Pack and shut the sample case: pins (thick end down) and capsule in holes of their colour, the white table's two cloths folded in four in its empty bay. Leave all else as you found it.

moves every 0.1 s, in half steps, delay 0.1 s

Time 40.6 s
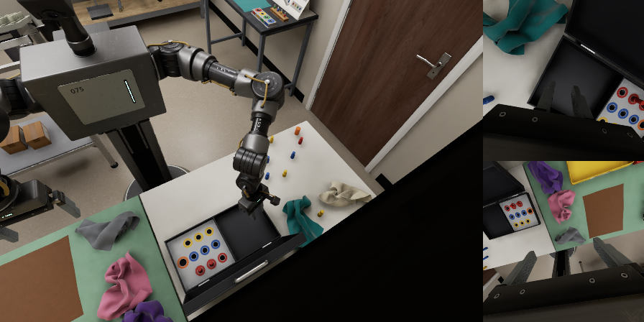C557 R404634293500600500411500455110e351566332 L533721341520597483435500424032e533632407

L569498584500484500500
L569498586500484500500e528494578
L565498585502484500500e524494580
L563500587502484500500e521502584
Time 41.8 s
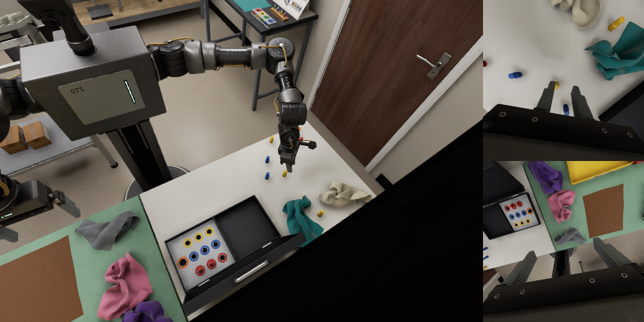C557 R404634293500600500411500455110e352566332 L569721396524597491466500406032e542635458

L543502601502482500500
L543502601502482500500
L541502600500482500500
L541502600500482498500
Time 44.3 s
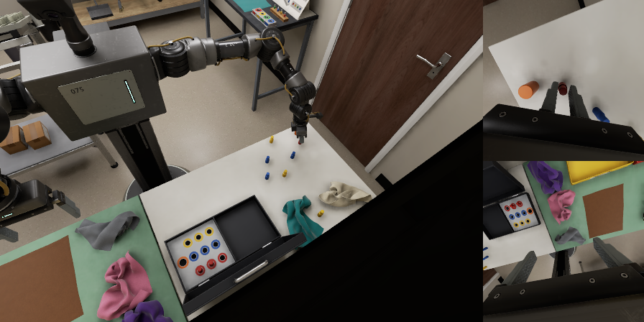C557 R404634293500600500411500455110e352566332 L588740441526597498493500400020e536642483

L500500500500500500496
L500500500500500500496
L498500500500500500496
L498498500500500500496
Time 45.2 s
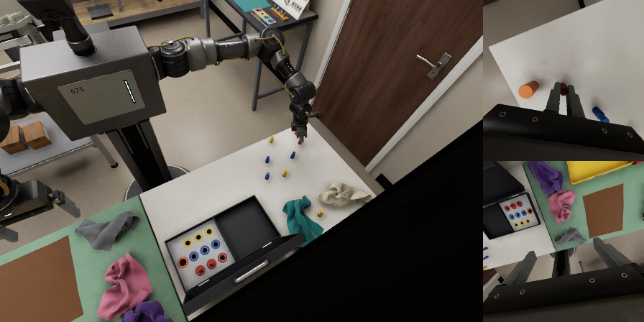C557 R404634293500600500411500455110e352566332 L588738441526597498493500400013e535642484

L500450500
L498432498
L493424489500502500500
L485426464500506500500
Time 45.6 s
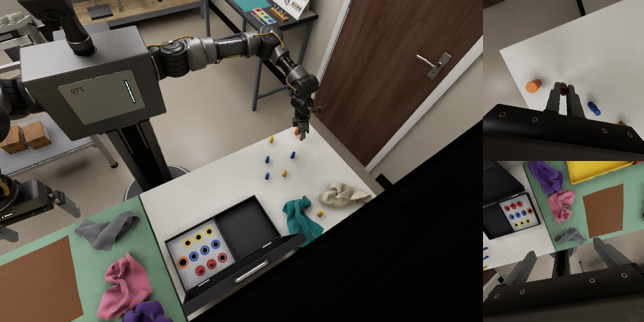C557 R404634293500600500411500455110e352566332 L588728440526596498493500400013e534641487

L475440434502512500500
L466464411502516500500
L459486400500518500500
Re498500500 L457498399500518502500e520482438
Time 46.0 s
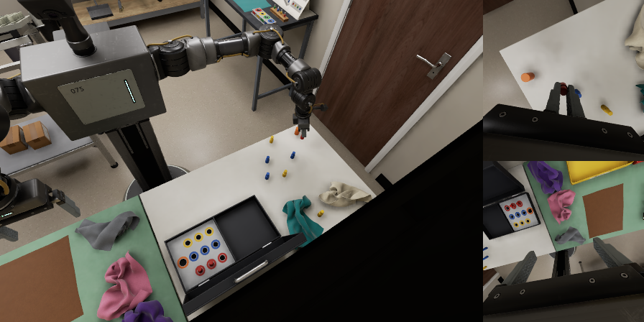C557 R404634293500600500411500455110e352566332 L581718424526596496483500402013e537639480

L457500399500518502500
L457498397500518500500
L455502399500518500500
L455500397500518500500
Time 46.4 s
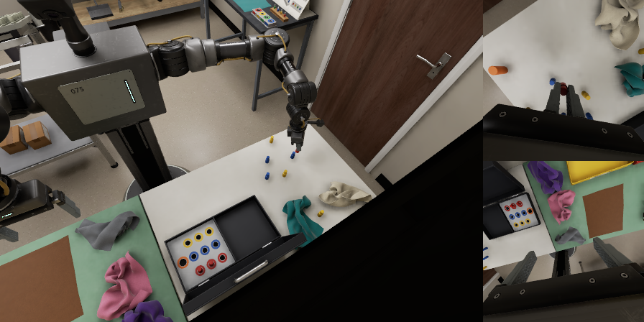C557 R404634293500600500411500455110e352566332 L572718404525597493471501404013e541635465

L455500399500518500500
L453498399500518500500
L450500403498518500500e501484415
L446500404498518502500e499488419
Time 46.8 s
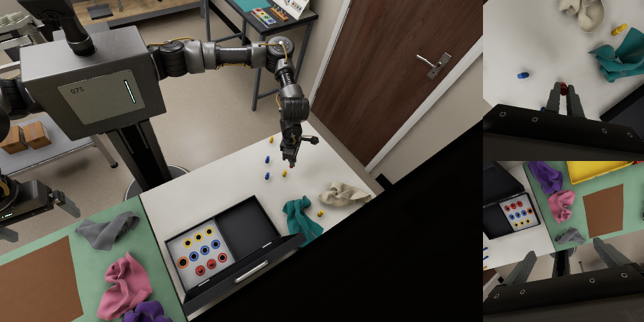C557 R404634293500600500411500455110e352566332 L563718384524597490459501409013e542633448

L446498406500518502500e495492419
L442498403500518500500e491498414
L442500405500518500500e487498416
L440500409500518500500e483494417
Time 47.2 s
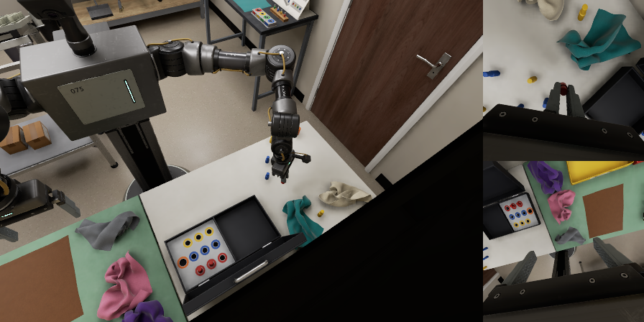C557 R404634293500600500411500455110e351566332 L552718365522597487448500415013e540632431

L437502411500520500500e479496416
L433500410498518500500e475498416
L433500412498518500500e471496417
L431500414500518500500
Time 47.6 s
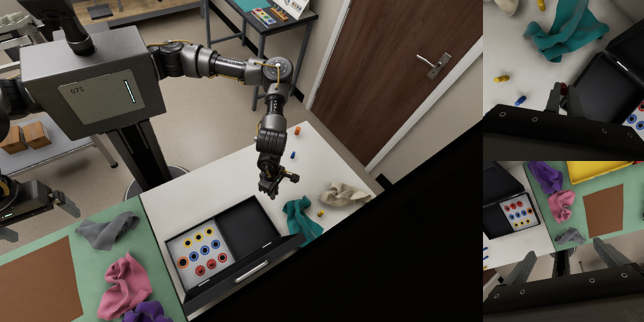C557 R404634293500600500411500455110e351566332 L539718347520597484438500422013e535631414

L429500416500518500500
L428500418500518500500
L426502417500518500500
L424502419500516500500
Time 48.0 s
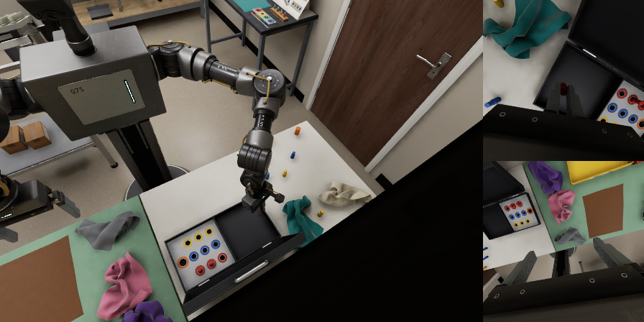C557 R404634293500600500411500455110e352566332 L527718332518597482429500429013e527632398

L426500421498516500500e446500424
L424500419498518500500e441496428
L426500419500518500500
L424502421500518500500
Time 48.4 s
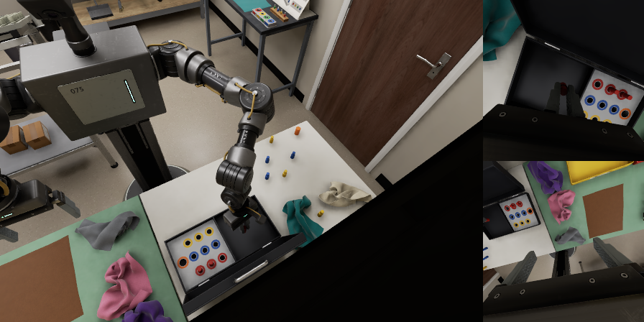C557 R404634293500600500411500455110e352566332 L510719314516597480420500440013e515632383

L427506424500516500500
L440524437498514500500
L456542452498510500500
L475554474
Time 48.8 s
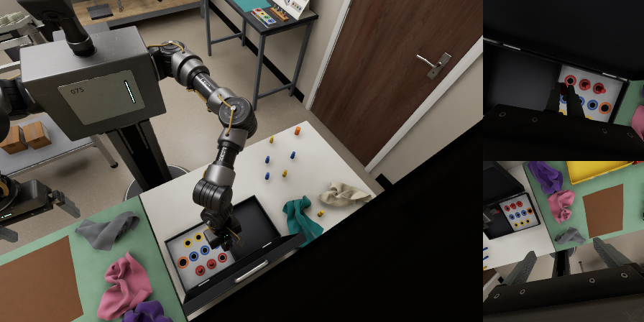C557 R404634293500600500411500455110e352566332 L497723301514597478415500448013e503636371

L491554491500502500500
L500542500
L502526500
L500512500
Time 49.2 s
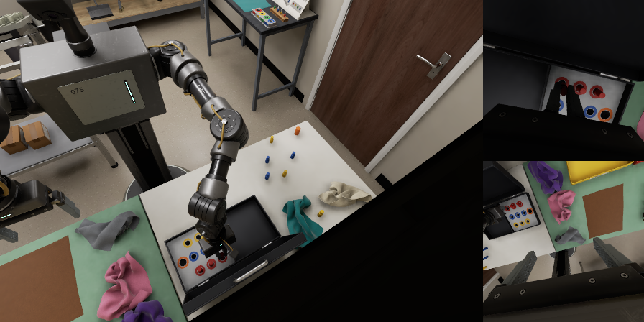C557 R404634293500600500411500455110e352566332 L496732300514597478414500448013e500643370

hold
hold
hold
hold
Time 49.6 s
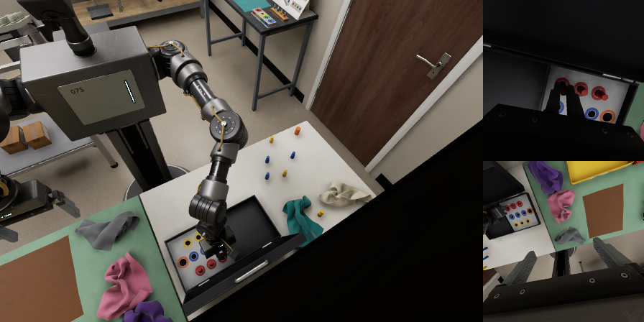C557 R404634293500600500411500455110e352566332 L496733300514597478414500448013e500643370

hold
L500504500
L500508500
L500510500
L500510500e496500497
L500510500
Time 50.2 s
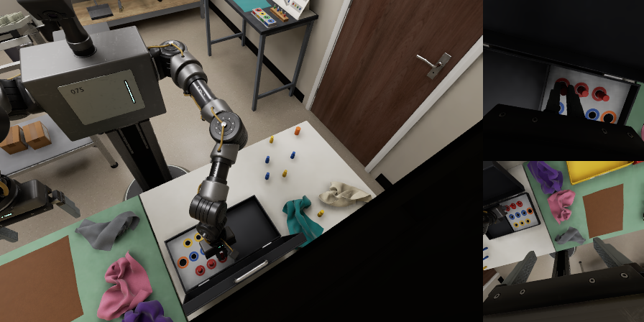C557 R404634293500600500411500455110e352566332 L496734299514597478414500448013e499644369

L500510500
L500512502
L500514502
L500512500
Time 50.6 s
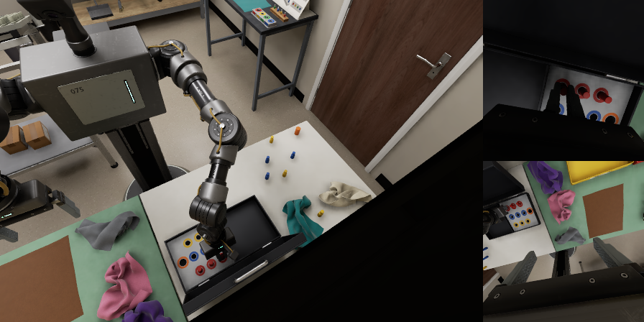C557 R404634293500600500411500455110e352566332 L496736300514597478414500448013e499645369

L500510500
hold
hold
L500502500500500500517
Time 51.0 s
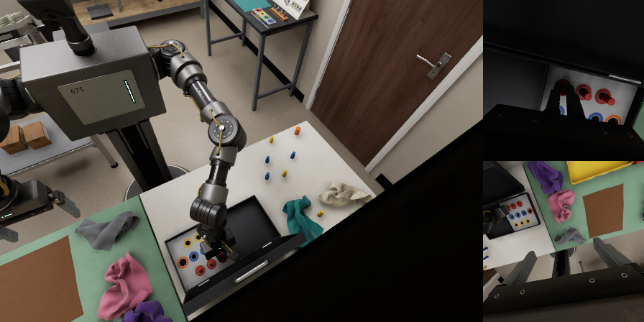C557 R404634293500600500411500455110e352566332 L496738299514597478414500448013e499646369

hold
hold
hold
hold
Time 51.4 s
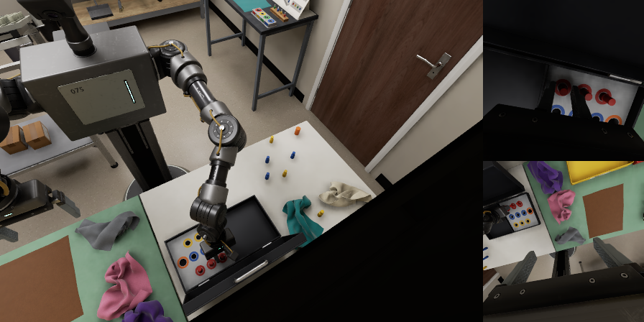C557 R404634293500600500411500455110e352566332 L496738299514597478414500448030e499646369

hold
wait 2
L502492500
L502480500
L500464500
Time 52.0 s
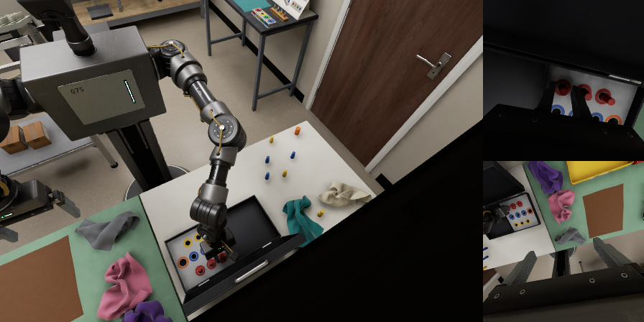C557 R404634293500600500411500455110e352566332 L496736299514597478414500448030e499645369

L500452502
L510440513500498500500
L525438528500494500503
L546452549500490502500e557460544
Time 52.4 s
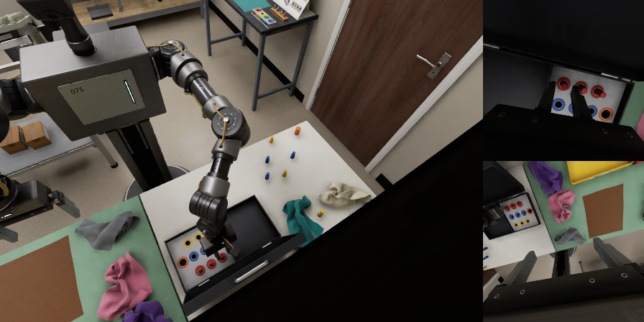C557 R404634293500600500411500455110e352566332 L498726302514597478415500447032e504638372

L564476567500486502500e565470555
L576490581502482500500e572486566
L574496583500482500503e568496568
L576496583500482500500e565492573
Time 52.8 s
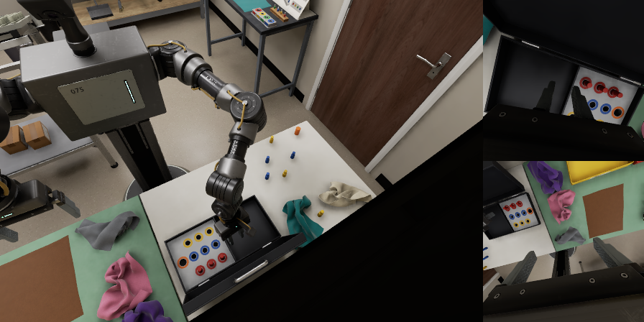C557 R404634293500600500411500455110e351566332 L512722316516597480422500438036e517634385

L574498583500484500500e559496572
L574496581502484500500e553498574
L574494581500482500503e550498577
L574498583500482500500e544496577
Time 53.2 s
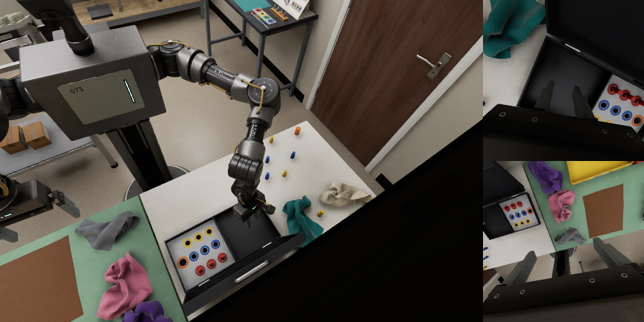C557 R404634293500600500411500455110e352566332 L529721335519597482431500428039e529633400

L571498584500482500500
L569498588502484500500
L565498587502484500503
L563498589500484500500
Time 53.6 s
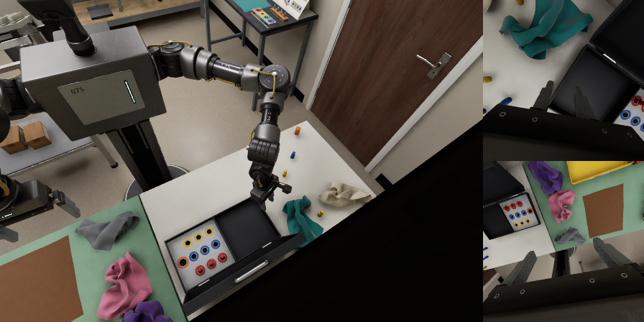C557 R404634293500600500411500455110e352566332 L541721350520597484438500421042e536633417

L561498589500482500500
L558498593500482500500e521494588
L554500594500482500500
L552500598500484500500
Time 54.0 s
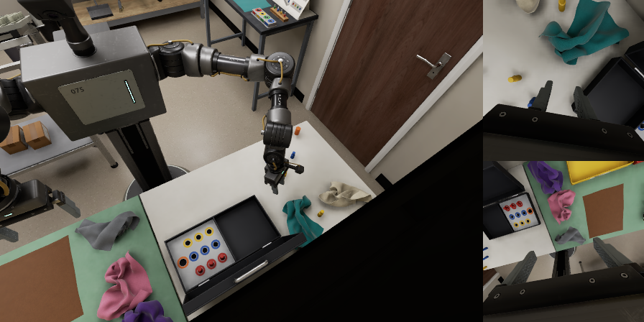C557 R404634293500600500411500455110e352566332 L554721371522597487450500414042e541633434

L550500597500484500500
L547500599500484500500
L545502601502484500503
L543502601502484500500
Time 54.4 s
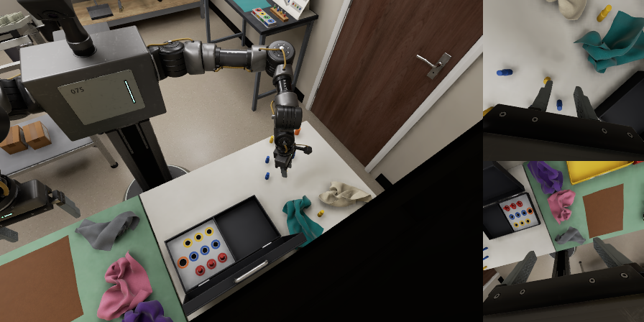C557 R404634293500600500411500455110e352566332 L562721388523597489458500409044e542635453

L541502600500484498500
L537502602500484498500
L535502603500484500500
L535502603500484500500
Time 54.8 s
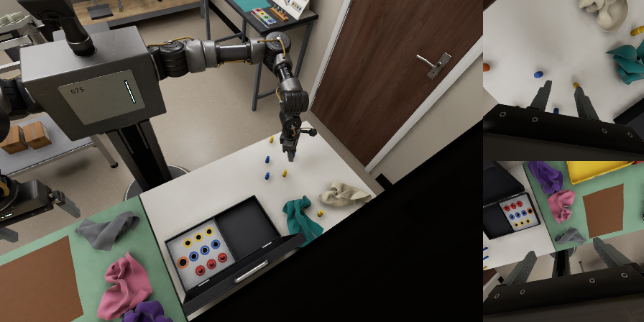C557 R404634293500600500411500455110e352566332 L571722411524597492470500405045e540637470

L534502605500484500500
L533502603500484500500
L533502603500484500500
L533502603502484500500
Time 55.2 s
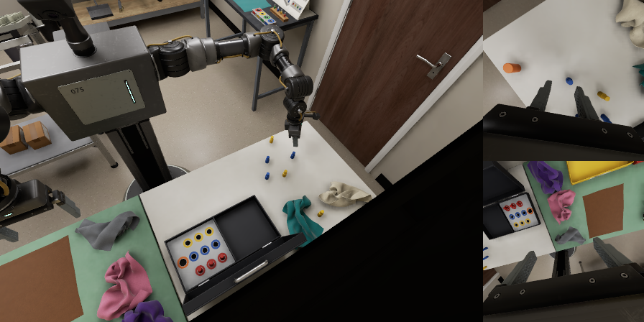C557 R404634293500600500411500455110e352566332 L577722430525597494479499402045e534640486

L535502603502484500500
L533508601500486498500e469516554
L531518599500486498500e471520549
L522540574500488500500
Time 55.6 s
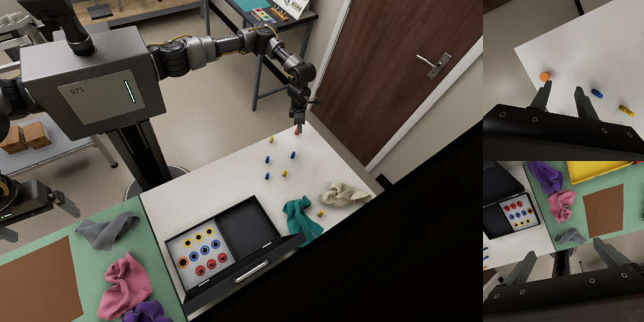C557 R404634293500600500411500455110e352566332 L584724450526597497489500401045e529643497

L514560546
L505566521
L501556506
L500540500
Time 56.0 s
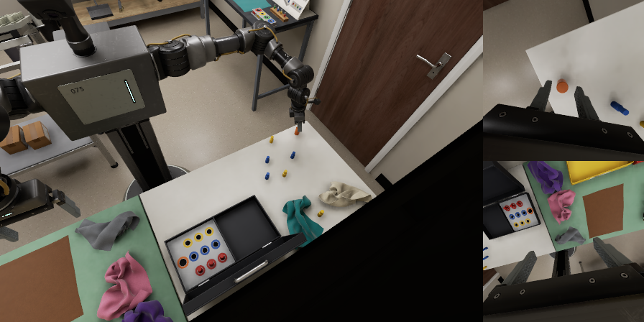C557 R404634293500600500411500455110e352566332 L586737456525597498492500400045e529644497

L498526500
hold
L498504500
hold
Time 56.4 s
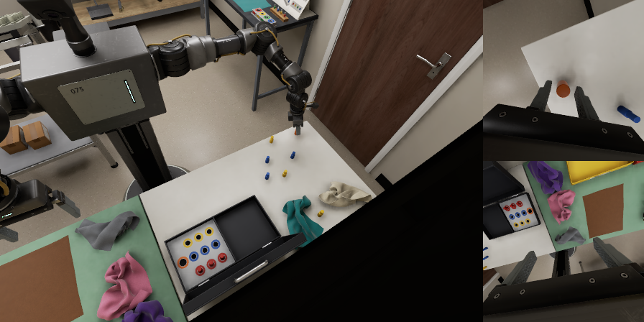C557 R404634293500600500411500455110e352566332 L585739456525597498492500400045e529643496

hold
L500498500500498500496
hold
hold
L500500500500500500496
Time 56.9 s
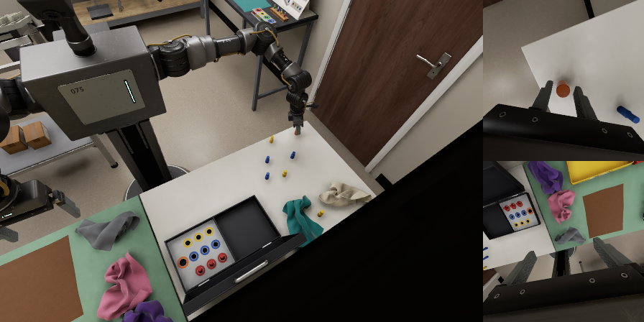C557 R404634293500600500411500455110e352566332 L585739456525597498493500400037e529643496

hold
L500500500500500500496
hold
L500500500500500500496
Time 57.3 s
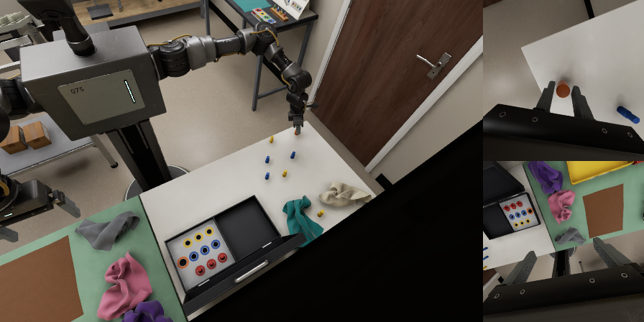C557 R404634293500600500411500455110e352566332 L585739456525597498493500400029e529643496

hold
L500498500500500500496
hold
L498500500500500498496
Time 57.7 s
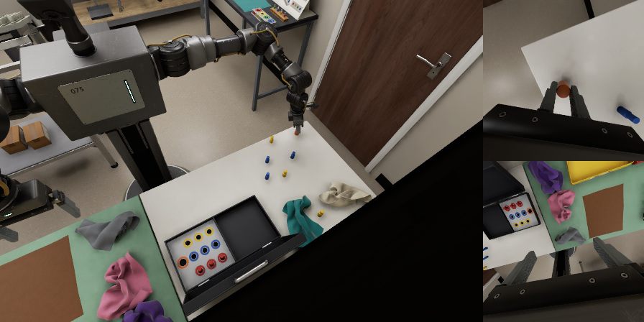C557 R404634293500600500411500455110e352566332 L586739456525597498493500400024e529643496

L498500500
hold
L500496500
L500488500500500502496
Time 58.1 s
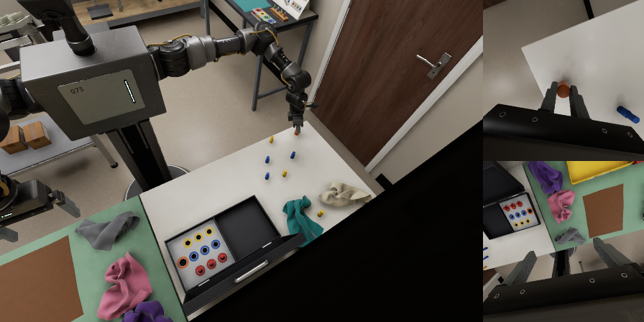C557 R404634293500600500411500455110e352566332 L585739456526597498493500400024e529643496

L500472500
L500458500500500500500
L498440498
L495424493500502500500
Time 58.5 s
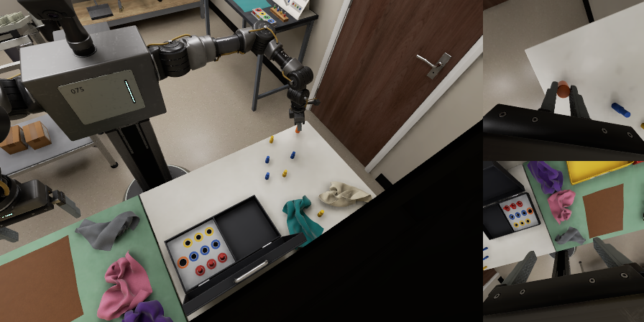C557 R404634293500600500411500455110e352566332 L585731456526597498493500400023e528643499

L490422470500506500500
L479436443502510500500
L469458415502512500500
L463480400500514500500
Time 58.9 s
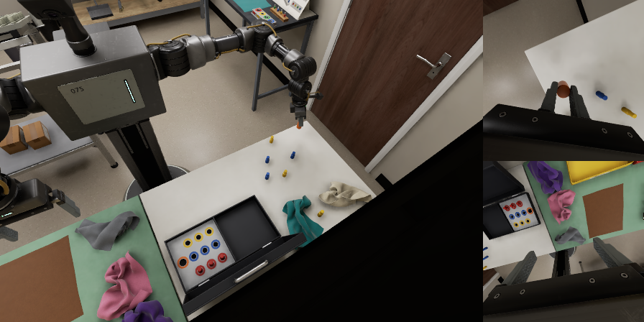C557 R404634293500600500411500455110e352566332 L581718444526596497486500401023e529642496

L462496394500516500500
L460500394500516502500
L460500394500518502500
L459500396500518500500
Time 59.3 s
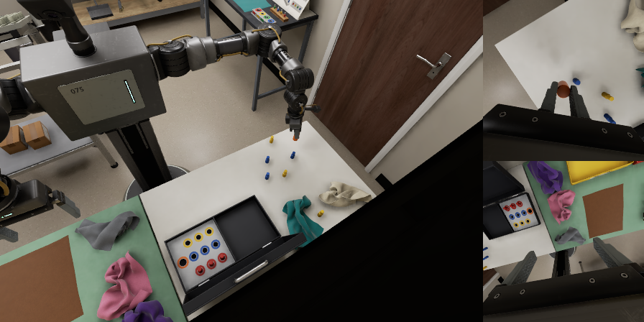C557 R404634293500600500411500455110e352566332 L573718422525597494474500403023e535639484

L459500396500518500500
Re500500500 L459500396500516500500e523480418
L456500393498516502500
L455498397498516500500
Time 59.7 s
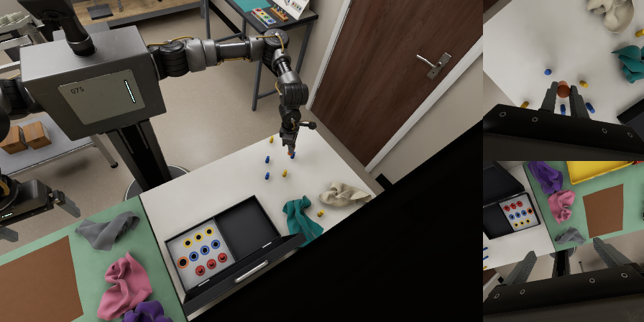C557 R404634293500600500411500455110e352566332 L565718401524597491464500407023e540636467

L449500400500516500500
L447498402500516500500
L442500403500516500500
L440500405500516500500e500490413
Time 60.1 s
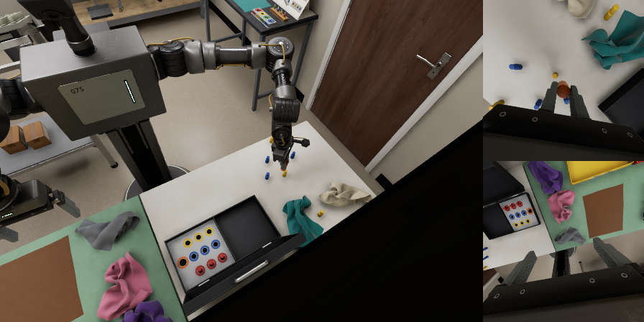C557 R404634293500600500411500455110e352566332 L555718384523597489455501411023e542634449

L436500409500516500500e494488408
L433500410500516502500e490486410
L431500412500516502500
L431500414500514500500
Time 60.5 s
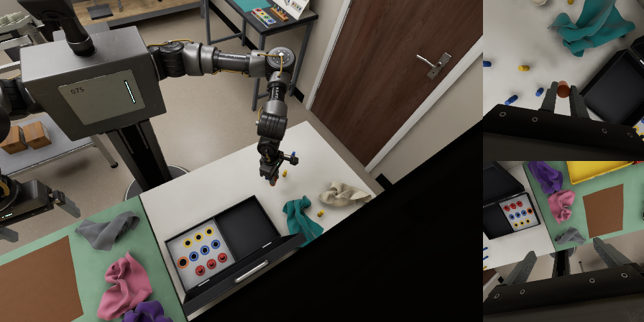C557 R404634293500600500411500455110e352566332 L540718364521597486444500417023e540632431

L426500417498514500500
L424500419498516500500
L422500421500516500500
L420500421500514500500e462494410
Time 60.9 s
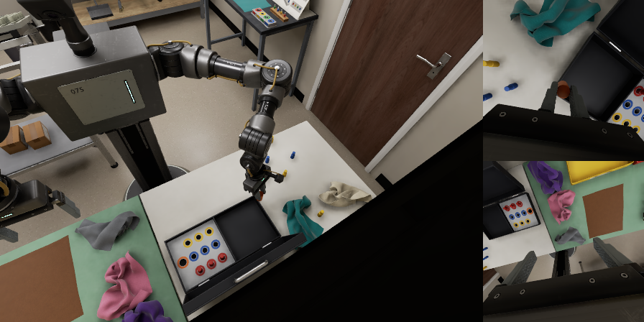C557 R404634293500600500411500455110e352566332 L525718347520597484436500423023e535632413

L418500422500514500500
L417500426500514500500
L413500430500514500500
L413500430498514500500
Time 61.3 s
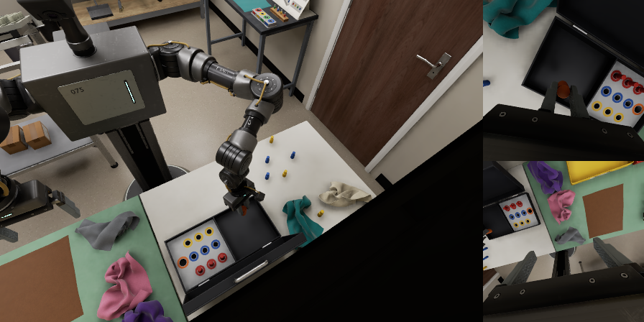C557 R404634293500600500411500455110e352566332 L508719332518597482429501430023e526632395

L413500430498514500500e443500426
L412502432500512502500e437498427
L412500432500512500500e429498426
L410502432500514500500e428506432
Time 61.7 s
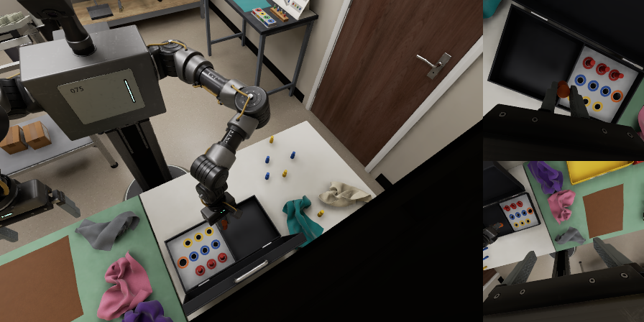C557 R404634293500600500411500455110e352566332 L493719320517597481424500435023e513632380

L413498430498514500500e424504435
L412502432500514500500e419506439
L414500432500514500500e415506442
L414500432498514500500e414506448
